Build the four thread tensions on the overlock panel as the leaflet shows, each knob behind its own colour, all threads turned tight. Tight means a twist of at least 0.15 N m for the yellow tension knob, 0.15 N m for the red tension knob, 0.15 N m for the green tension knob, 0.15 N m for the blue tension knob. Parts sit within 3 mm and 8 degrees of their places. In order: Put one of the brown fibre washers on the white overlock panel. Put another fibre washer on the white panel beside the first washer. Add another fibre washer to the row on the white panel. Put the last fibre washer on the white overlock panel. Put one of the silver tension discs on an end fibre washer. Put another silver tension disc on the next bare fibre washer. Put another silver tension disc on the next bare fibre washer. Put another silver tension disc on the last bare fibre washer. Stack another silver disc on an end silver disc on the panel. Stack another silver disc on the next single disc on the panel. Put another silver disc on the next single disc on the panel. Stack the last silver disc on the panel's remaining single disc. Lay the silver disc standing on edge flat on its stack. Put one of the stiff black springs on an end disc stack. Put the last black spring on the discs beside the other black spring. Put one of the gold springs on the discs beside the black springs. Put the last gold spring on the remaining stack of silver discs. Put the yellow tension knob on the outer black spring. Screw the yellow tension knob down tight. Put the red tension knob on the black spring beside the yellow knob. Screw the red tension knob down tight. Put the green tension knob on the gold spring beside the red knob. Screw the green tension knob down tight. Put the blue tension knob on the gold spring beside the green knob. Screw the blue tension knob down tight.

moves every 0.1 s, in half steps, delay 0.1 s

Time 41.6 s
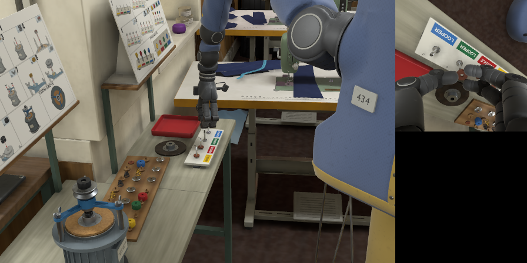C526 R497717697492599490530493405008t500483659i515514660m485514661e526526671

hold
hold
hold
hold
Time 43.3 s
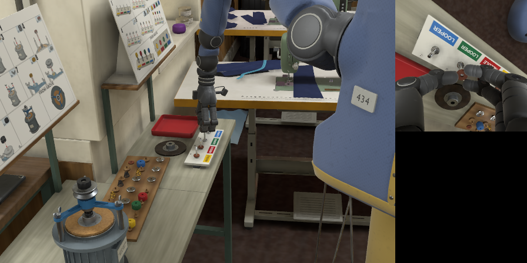C526 R496721698492599490530493405008t500483659i515514660m485514661e524529672

R501514499
R500516497
R500518497
R500520497
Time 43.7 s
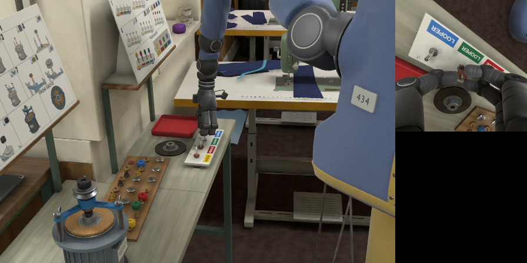C526 R496725698492599491530493405008t500483659i515514660m485514661e523532674

R501520499
R501518499
R500512497
R500506497i500498499m500499500
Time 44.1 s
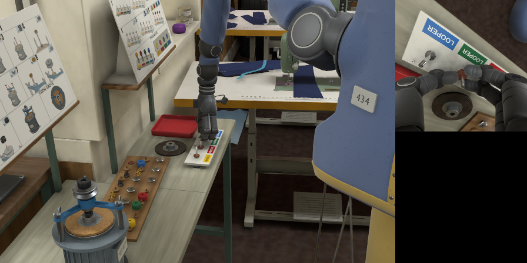C526 R496729698492599490530493405008t500483659i515514660m485514661e521536675

Rt500501500i500499500
Rt500499500i500501500m500501500
Rt500497500i500502500m500502500
Rt500496500i500504500m500504500
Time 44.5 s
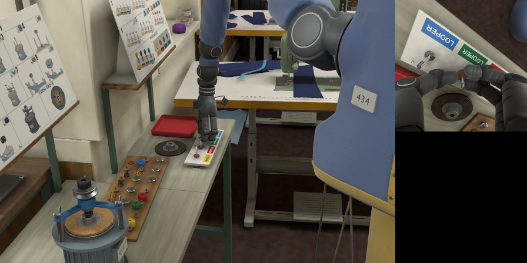C526 R496729698492599491530493405010t500482658i515515660m485515661e521537675

Rt500496500i500504500
Rt500498500m500503499
hold
hold
hold
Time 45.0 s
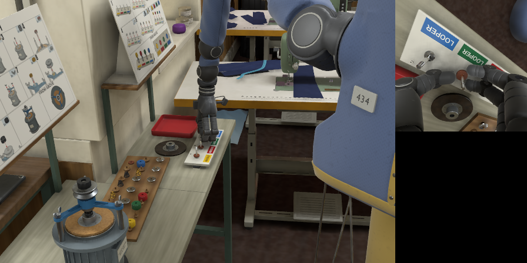C526 R496730698492599491530493405017t500479658i515519660m485519660e521537675

R501482499
R501464499
R500448497e521470493
R494440494499502501500t500497500i500504500m500504500e526466492
R476450487496508504500t500488500i500512500m500512500
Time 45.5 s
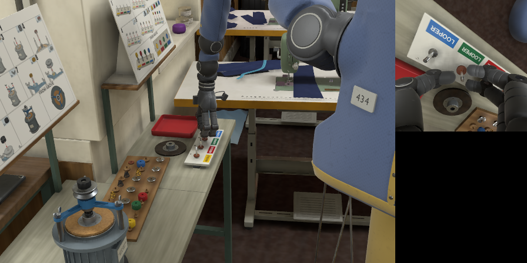C526 R495721697492599491530494405018t500479658i515519660m485519660e526528672

R448468478496512507500t500484504i500520508m500520508
R424486468494520511500t500483509
R410496462493528518500i500511507m500511507
R406500458494532523500
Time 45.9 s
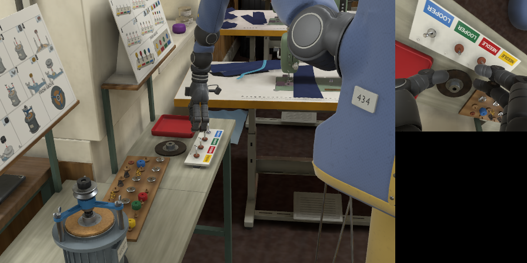C526 R482716692484598489518492402054t500461665i515538667m485538667e530527674

R407498456493534524500
R407498456494536525500
R407500456498536527500
R406500455501536527500
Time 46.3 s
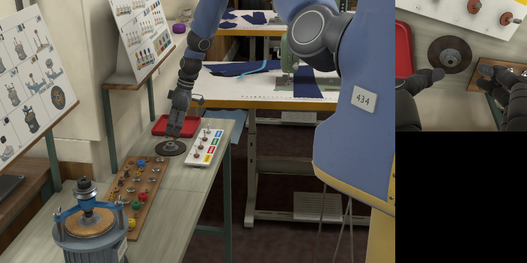C526 R463716685467594490497488401060t500458668i515540669m485540669e535532678

R406500455501534527500
R411500458503530523500e486554520
R420502461504524518500
R440514469503518514500
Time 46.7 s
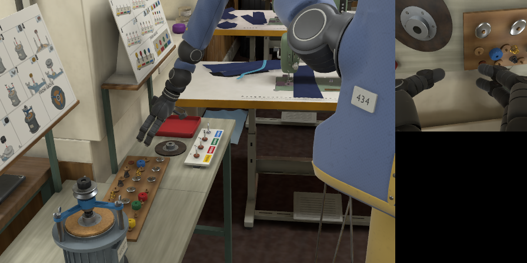C526 R442716676449586501474486405060t500458668i515540669m485540669e534541682

R458526477503514511500
R478528488
R493524493503502503500
R501512499501502501500
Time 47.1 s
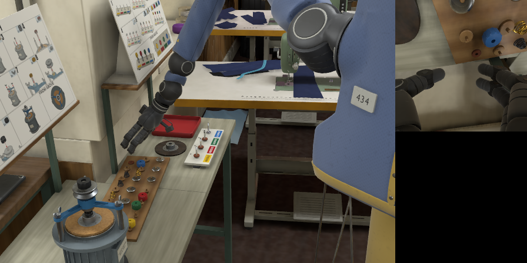C526 R431722672443582509465485407060t500458667i515540669m485540669e527551683

hold
hold
R501498499
hold
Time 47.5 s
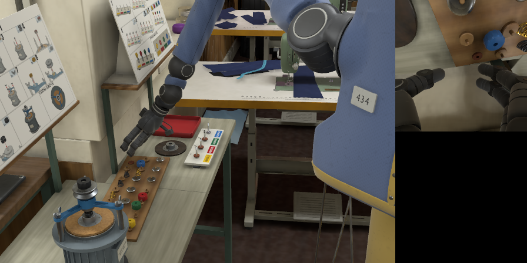C526 R432723672443582509464486408060t500458667i515540669m485540669e527552683

hold
R499504499
R497510500
R499514501
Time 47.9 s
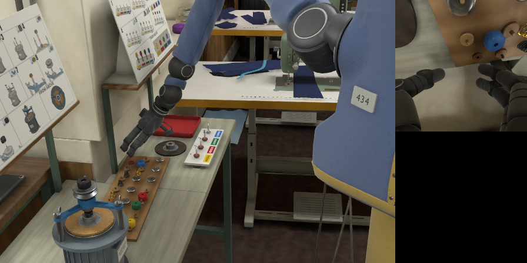C526 R432724672443582509464486408060t500458667i515540669m485540669e526552683

R500514500
R500512497
R503508497
R504506499
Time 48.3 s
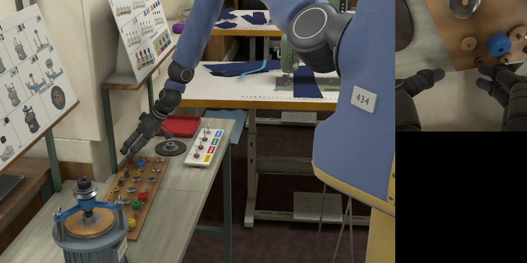C526 R431727672443582509464485408060t500458667i515540669m485540669e524555683

R503502500
R504498504
R508498509
R511498509
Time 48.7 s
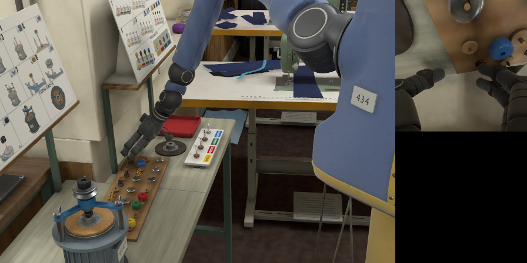C526 R432728672443582509464486408060t500458667i515540669m485540669e523555683

R511498509
R511496509
R510496510
R510498510
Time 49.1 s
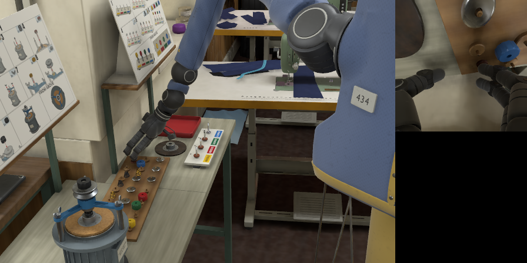C526 R434728675443582509464486408060t500458667i515540669m485540669e524554683

R511498509
R511496509
R511498509
R511498509
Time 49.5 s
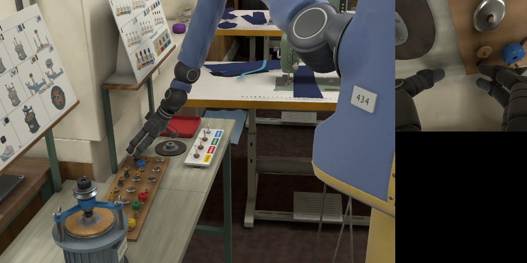C526 R436728678443582509464486408060t500458667i515540669m485540669e525554683

R510498507
R506496506
R501492501e504508504
R500488497e507504504
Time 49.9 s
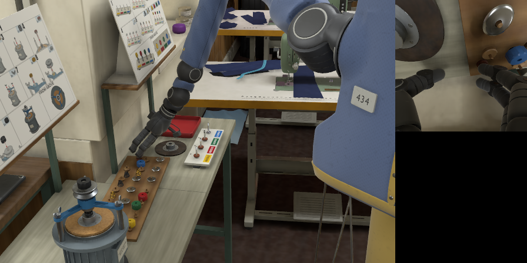C526 R438728679443582509464486408060t500458667i515540669m485540669e525553683

R500482497e503498500
R501474499
R501470499
R501480499
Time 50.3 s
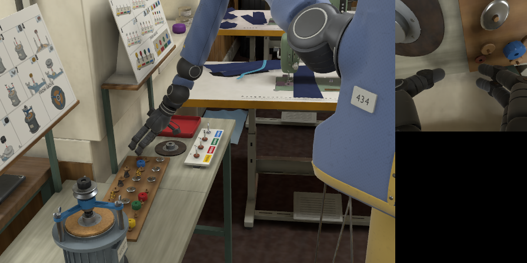C526 R438725679443582509464486408060t500458667i515540669m485540669e528551684

R500492497
hold
hold
R499498487497508497500t500502498i500496494m500496494
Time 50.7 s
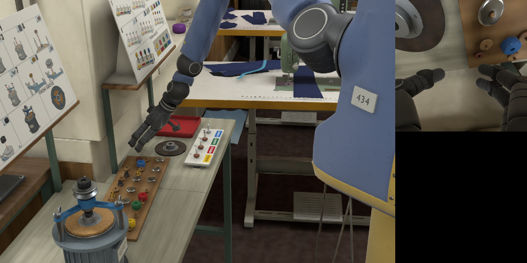C526 R438723679443582509464486408060t500458667i515540669m485540669e530549683

R496500479493516493500t500512491i500488491m500488491
R495502474489522489500i500489492m500488492
R493504476487526487500i500490496m500490496
R493504476487524487500i500494499m500494499
